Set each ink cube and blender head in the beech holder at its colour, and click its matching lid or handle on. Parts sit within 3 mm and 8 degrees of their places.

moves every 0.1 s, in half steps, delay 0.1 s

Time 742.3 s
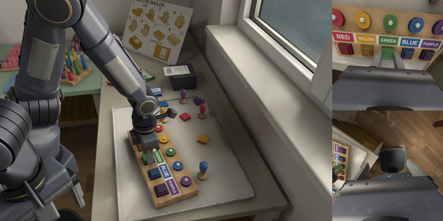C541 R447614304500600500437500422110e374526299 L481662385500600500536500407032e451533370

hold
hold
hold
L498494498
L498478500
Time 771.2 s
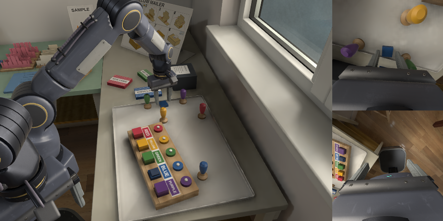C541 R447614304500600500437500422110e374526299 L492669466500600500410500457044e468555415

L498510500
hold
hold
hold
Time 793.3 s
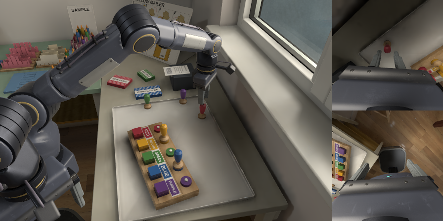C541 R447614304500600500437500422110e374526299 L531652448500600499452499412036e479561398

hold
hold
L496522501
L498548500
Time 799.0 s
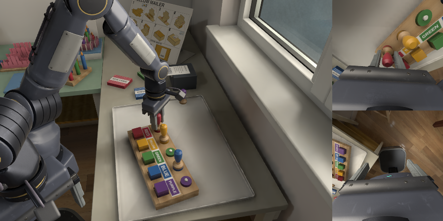C541 R447614304500600500437500422110e374526299 L488659421500600500452500412036e457536389

L500474500
L500448500
L498426500e443466497
L495418505e434464505
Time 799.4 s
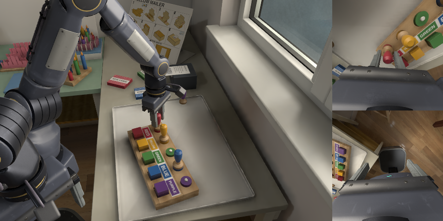C541 R447614304500600500437500422110e374526299 L488654421500600500452500412036e453533389

L488430528500498500500
L481446556500494500500
L473470581500490500500
L469488598500488500500
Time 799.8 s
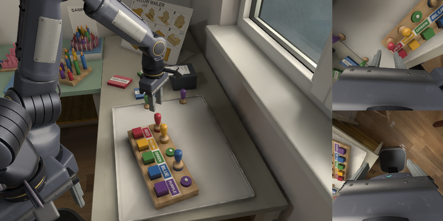C541 R447614304500600500437500422110e374526299 L486640427500600500454500411036e441527392

L466502605500488502500
L466510603500488500500
L467520600500488500500
L469532596500488500500
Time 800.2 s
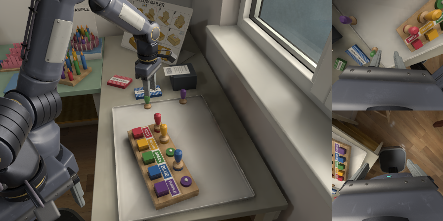C541 R447614304500600500437500422110e374526299 L480640447500600500461500408036e447531397

L476546575502492500500
L480552552502494500500
L488544526e536536521
L494530511e524524510
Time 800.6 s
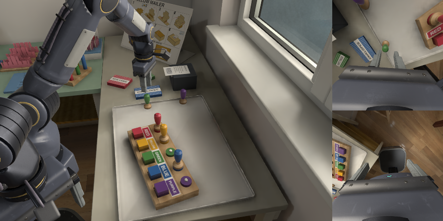C541 R447614304500600500437500422110e374526299 L475649463500600500467500405036e459541404

L496516503
hold
hold
hold
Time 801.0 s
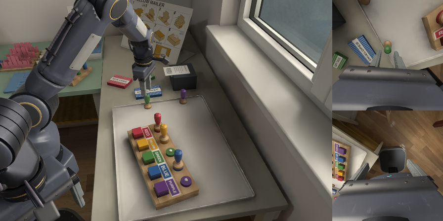C541 R447614304500600500437500422110e374526299 L475653464500600500468500405036e462544406

L498522498
L498548498
L498564498
L498560500
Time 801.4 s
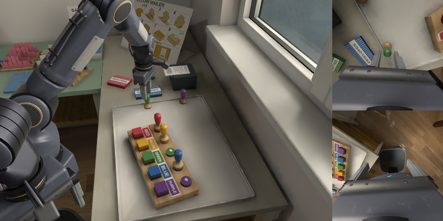C541 R447614304500600500437500422110e374526299 L475660464500600500468500405036e464546407

L498544498
L496532499500500498477
L498516500
hold
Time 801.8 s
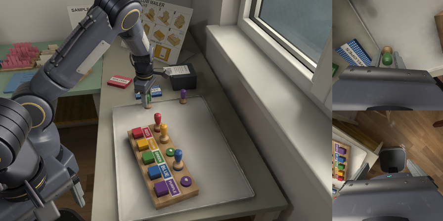C541 R447614304500600500437500422110e374526299 L475669464500600500468500405036e468552411

hold
hold
hold
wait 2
L498474498
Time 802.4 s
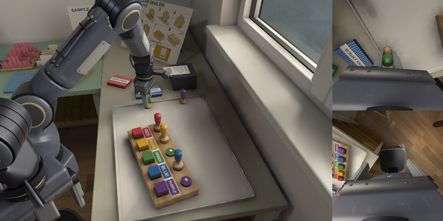C541 R447614304500600500437500422110e374526299 L475669464500600500468500405024e468553412

L499446496e486472476
L502420486
L507408470
L514406449
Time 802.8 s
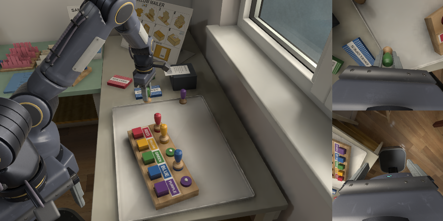C541 R447614304500600500437500422110e374526299 L476657462501600500468500405024e465547407

L520418432
L525436415
L530450406e442456457
L532464398
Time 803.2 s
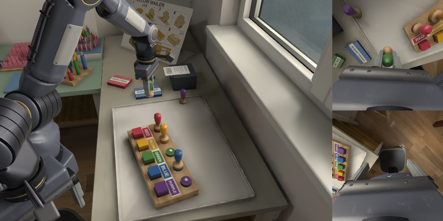C541 R447614304500600500437500422110e374526299 L480642448501600500468500405024e452534397

L534476393
L535484391
L534490393
L533494391e494496452
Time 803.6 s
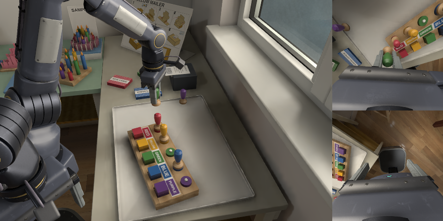C541 R447614304500600500437500422110e374526299 L488638427500600500468500405024e442528390

L533496391
L533502391
L530510398
L526534411
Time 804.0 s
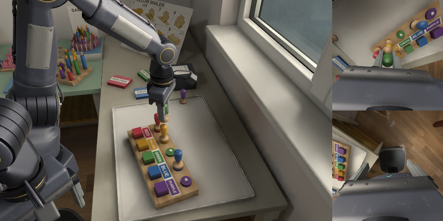C541 R447614304500600500437500422110e374526299 L495638405500600500468500405024e442527380

L521556432
L512566460
L505562481
L499544494
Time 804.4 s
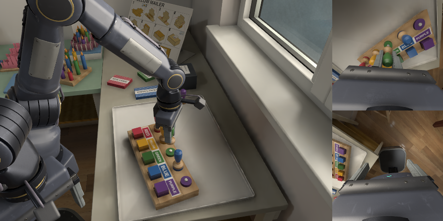C541 R447614304500600500437500422110e374526299 L499649392500600500468500405024e450532370

L498528498
L498514500500500500500
L498504500
hold
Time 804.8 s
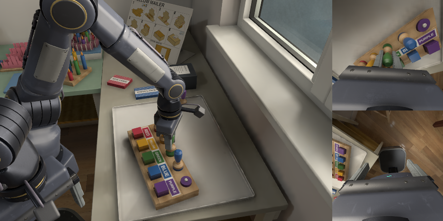C541 R447614304500600500437500422110e374526299 L499655392500600500468500405024e455535370

hold
L498502500
L498508500e509508492
L498512500
L496512501
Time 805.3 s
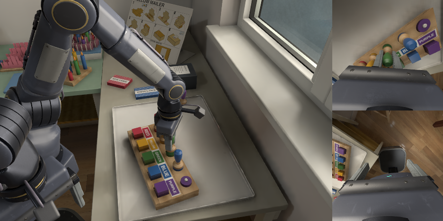C541 R447614304500600500437500422110e374526299 L499656392500600500468500405024e456536369

L496512501
L498512500
L498514498
L498516500
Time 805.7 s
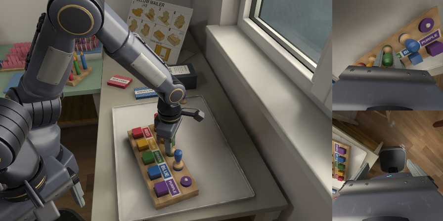C541 R447614304500600500437500422110e374526299 L499659392500600500468500405024e458538369

L498522500
L498526500
L498528498
hold
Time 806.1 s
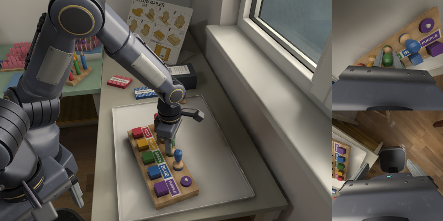C541 R446614304500600500437500422110e374526299 L499659392501600500468500405024e459538370

hold
L496512501
L496500501500500502512
L496498501
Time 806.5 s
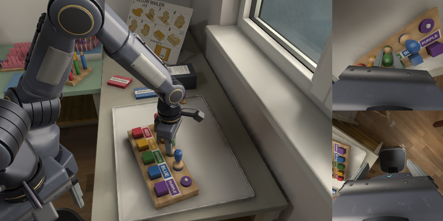C541 R446614304500600500437500422110e374526299 L499659392501600500468500405024e458538369

hold
hold
hold
hold
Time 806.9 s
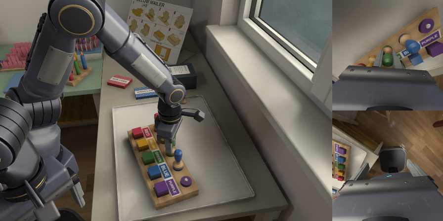C541 R447614304500600500437500422110e374526299 L499659392500600500468500405024e458538369

hold
L498498498
L498494498
L498474498
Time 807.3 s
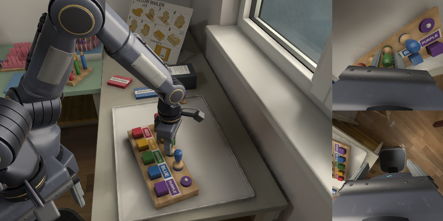C541 R447614304500600500437500422110e374526299 L499659392500600500468500405036e458538369

L498450500
L498426500e451468500
L499416506
L503426530500498500500
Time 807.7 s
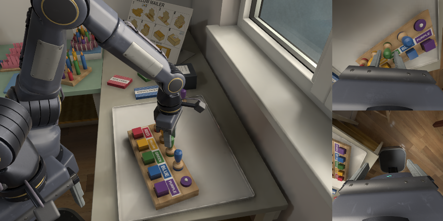C541 R447614304500600500437500422110e374526299 L499648392500600500468500405036e452533370

L508448560500496500500
L514472585500494500500
L516488601500494500500
L518496611500494500500
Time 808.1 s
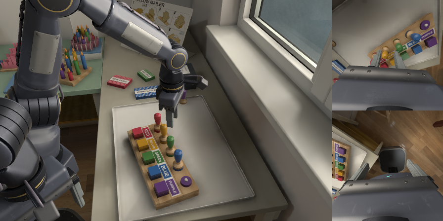C541 R447614304500600500437500422110e374526299 L502639405500600500471500404036e447530376

L516498611500494500500e547528531
L515500609502492500500
L517502607502492500500
L517504609500494500500
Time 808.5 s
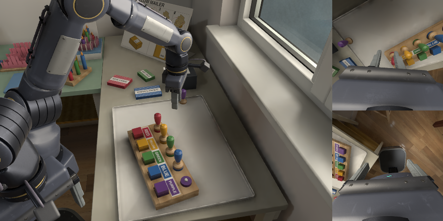C541 R447614304500600500437500422110e374526299 L505639428500600500476500403036e456535383

L516506611500494500500
L515510609502492498500
L515514609502492498500
L517520607500494498500e550568559
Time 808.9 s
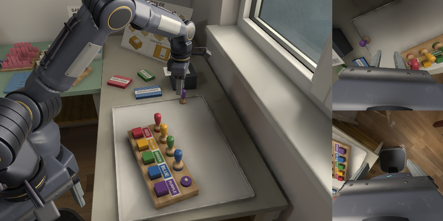C541 R447614304500600500437500422110e374526299 L509641450500600500481500402036e467544393

L516528599500494500500
L511538581
L507544558502496498500
L503538534
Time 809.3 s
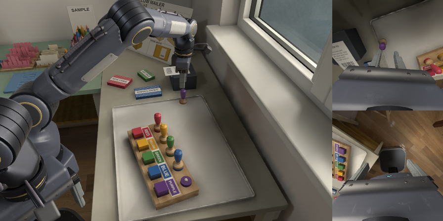C541 R447614304500600500437500422110e374526299 L512648469499600500484499401036e475558405

L500528514
L498516502
hold
L498498500
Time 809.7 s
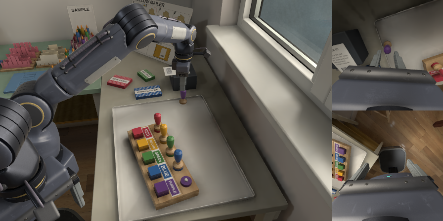C541 R447614304500600500437500422110e374526299 L513653472500600500485500401036e477564409

hold
L498502500
L498522500
L498546498
L498558498
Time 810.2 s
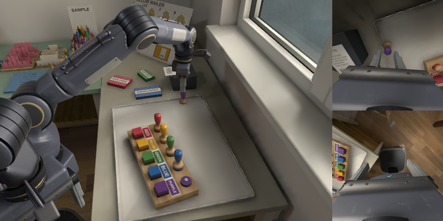C541 R447614304500600500437500422110e374526299 L513656472500600500485500401036e478565409

L498560500
L496546501
L498530498500500500477
L498514500
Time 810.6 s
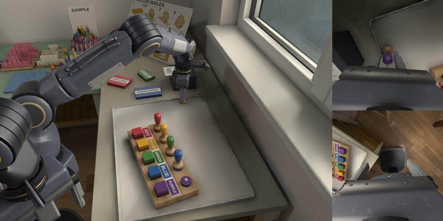C541 R447614304500600500437500422110e374526299 L513668472500600500485500401036e480571411

hold
L498500500
hold
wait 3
L498474498
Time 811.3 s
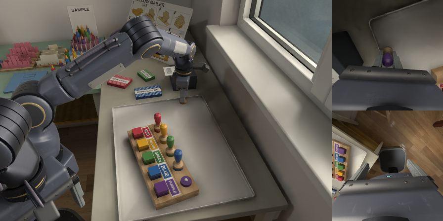C541 R447614304500600500437500422110e374526299 L513669472500600500485500401024e481572412

L497448496e494476487
L497420484500498500500e488456474
L497408466e480442465
L495408444500496500500e474432452
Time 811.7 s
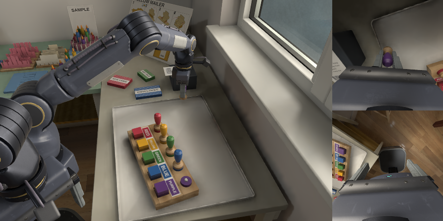C541 R447614304500600500437500422110e374526299 L513660471500600500485500401024e479567409

L495422428500494500500
L496436412500494500500
L495450404498494500500
L495460395498492500500
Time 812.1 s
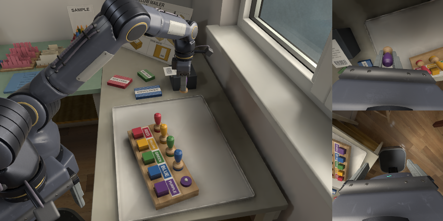C541 R447614304500600500437500422110e374526299 L513644457501600501489501401024e473552397

L495470395500492502500
L495476391500492502500e466460439
L494480389500494500500e464466439
L494486389500494500500
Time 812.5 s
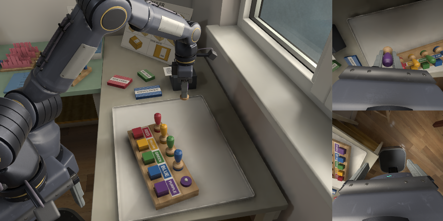C541 R447614304500600500437500422110e374526299 L512637435500600500494500400024e464541385

L495490391498492500500
L496492389498492500500
L494494389500492500500
L494498388500492500500e472490442
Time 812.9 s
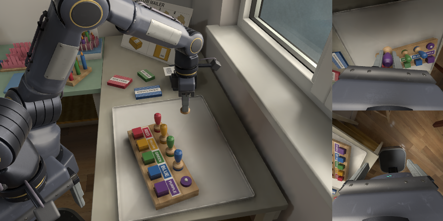C541 R447614304500600500437500422110e374526299 L512635413500600500499500400024e457536374

L494498389500492500500e476496439
L496498389498494500500e476500441
L494502389498494500500
L494510389500492500500
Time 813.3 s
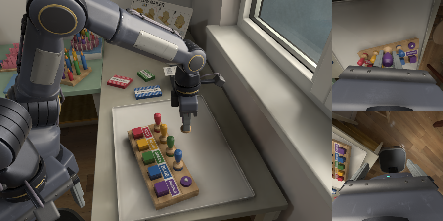C541 R447614304500600500437500422110e374526299 L511635390500600500505500400024e451534362

L494524400500492500500
L496546414500494500500
L497562434
L496566460498498498500
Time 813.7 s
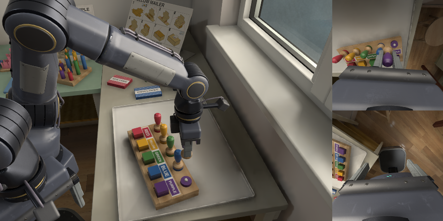C541 R447614304500600500437500422110e374526299 L511641369500600501510501400024e449537351

L497558480498498498500
L497544492e524524484
L497530496
L498514500
